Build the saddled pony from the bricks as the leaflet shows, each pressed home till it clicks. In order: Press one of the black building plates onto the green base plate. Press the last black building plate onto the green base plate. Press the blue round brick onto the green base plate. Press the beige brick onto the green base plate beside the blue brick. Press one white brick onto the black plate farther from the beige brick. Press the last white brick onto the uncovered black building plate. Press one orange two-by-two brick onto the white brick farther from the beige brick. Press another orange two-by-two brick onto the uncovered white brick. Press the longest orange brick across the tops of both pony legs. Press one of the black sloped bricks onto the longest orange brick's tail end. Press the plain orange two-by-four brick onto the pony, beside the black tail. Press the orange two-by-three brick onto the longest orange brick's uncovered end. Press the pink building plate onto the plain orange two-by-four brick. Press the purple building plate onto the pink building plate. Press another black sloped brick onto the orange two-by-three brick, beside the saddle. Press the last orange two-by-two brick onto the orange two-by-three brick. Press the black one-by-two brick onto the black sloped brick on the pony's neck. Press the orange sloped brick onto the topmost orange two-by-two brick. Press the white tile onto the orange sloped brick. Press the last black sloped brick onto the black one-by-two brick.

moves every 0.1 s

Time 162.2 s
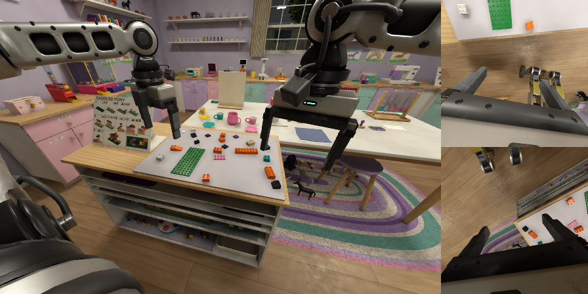C533 R542545314500600500415500553110e589501261 L463549350500600500585500447110e407502305 E532533

hold
R500498500 L500498500
R500492500e500492500 L500492500e500492500
R500484500e500483500 L500484500e500483500
R500477500e500478500 L500477500e500478500
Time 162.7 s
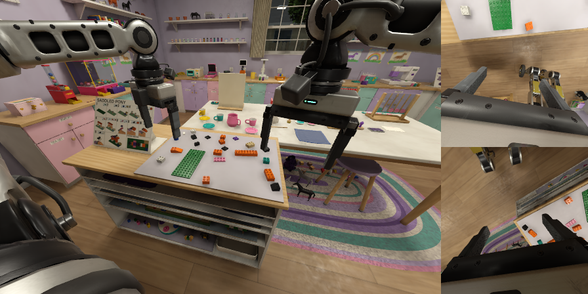C533 R542544314500600500415500553110e589502261 L463548350500600500585500447110e407503305 E532533

R500474500e499477500 L500474500e501477499
R500477500e499479500 L500477500e501478499
R500481500e500481500 L500481500e500481500
R500481500e500481500 L500481500e500481500
R500481500e500481500 L500481500e500481500
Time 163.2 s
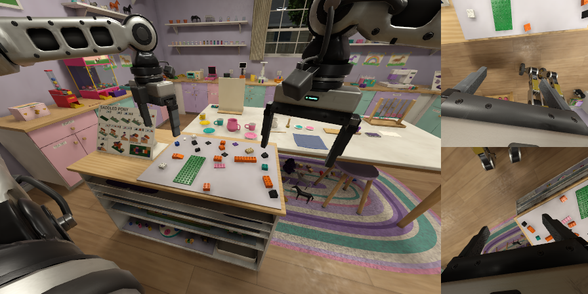C533 R542543314500600500415500553110e589502261 L463547350500600500585500447110e407502305 E532533

R500482500e500481500 L500482500e500482500
R500482500e500481500 L500482500e500482500
R500485500e501483500 L500485500e499483501
R500491500e502488501 L500491500e499488501
R500498500
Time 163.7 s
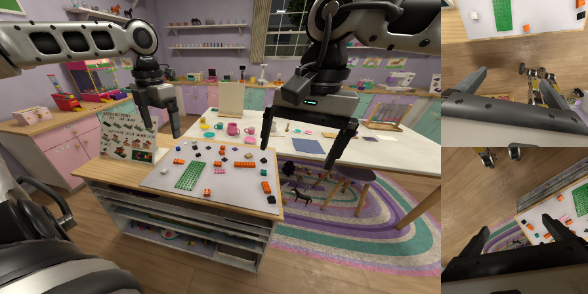C533 R542545314500600500415500553110e589502261 L463549350500600500585500447110e407502305 E532533

hold
hold
hold
hold
B500500503
L500500500 B500500509
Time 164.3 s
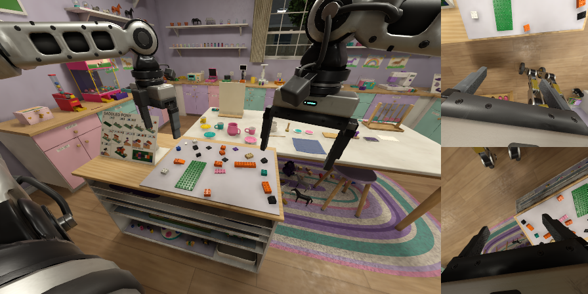C533 R542545314500600500415500553110e589502260 L463549350500600500585500447110e407502305 E532533

B501500518
B501500527
L499500500 B501500536
R499500500 B502500544
B502500552
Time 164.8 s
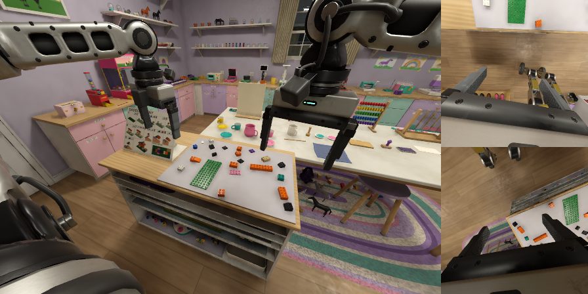C533 R542545314500600500415500553110e590502259 L463549350500600500585500447110e408502307 E532533

R499500501 B502500558
L499500500 B502500564
B503500569
B503500573
B503500576
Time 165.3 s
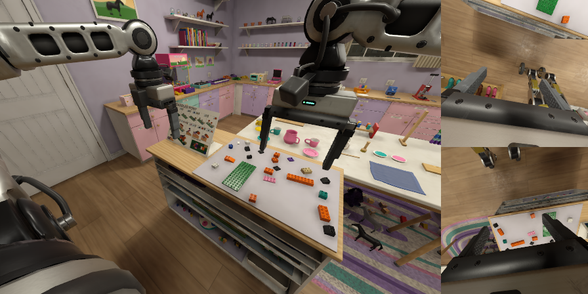C533 R542545315500600500415500553110e590502258 L462549350500600500585500447110e409502307 E532533

B503501578
L499500499 B503501579
B503500579
B503500578
B503500576
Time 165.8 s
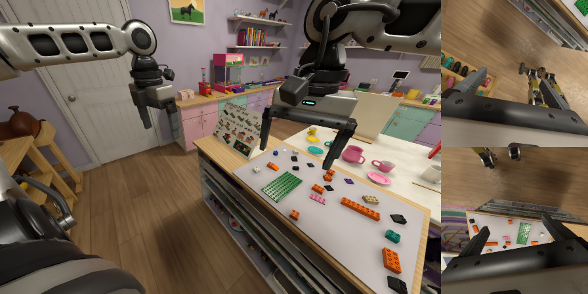C533 R542545315500600500415500553110e590502258 L462549350500600500585500447110e408502308 E532533

B503500573
B502500569
B502500564
B502500558
L501500500 B502500552
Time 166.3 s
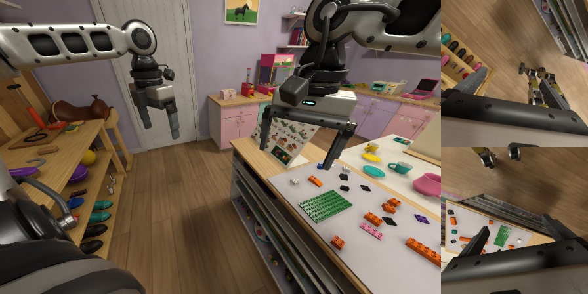C533 R542545315500600500415500553110e589502259 L462549350500600500585500447110e408502307 E532533

B502500544
B502500536
L501499500 B501500527
R501500500 B500500519
R501500499 L501500500 B500500510
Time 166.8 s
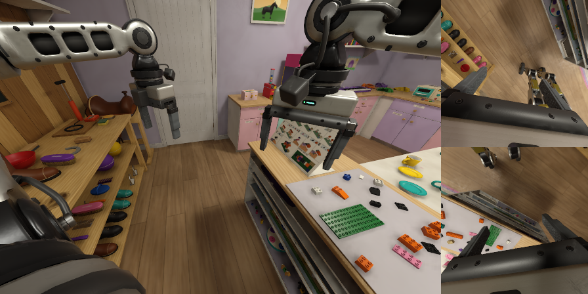C533 R542545315500600500415500553110e589502261 L463549350500600500585500447110e407502305 E532533

R501500499 B503500504
L501500501 B512500505
B524501511
B536501518
B546501523
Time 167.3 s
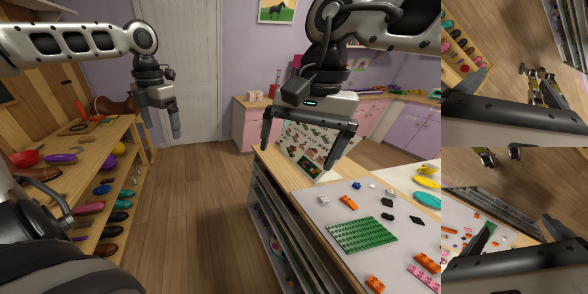C533 R542545314500600500415500553110e588502258 L463549350500600500585500447110e406502304 E532533

L500501501 B554501527
B559501530
B562502531
R499500501 B562502531
B559502530
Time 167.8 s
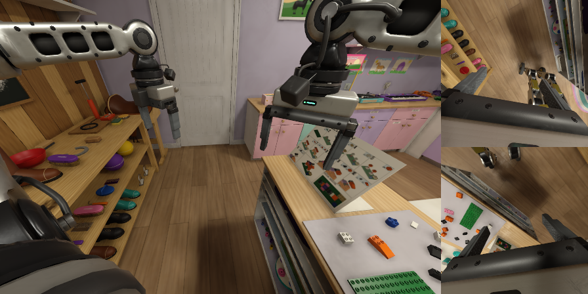C533 R542545315500600500415500553110e587502257 L463549350500600500585500447110e406502303 E532533

B554501527
B546501523
B536501519
R500499498 B525501513
L499499498 B513500507
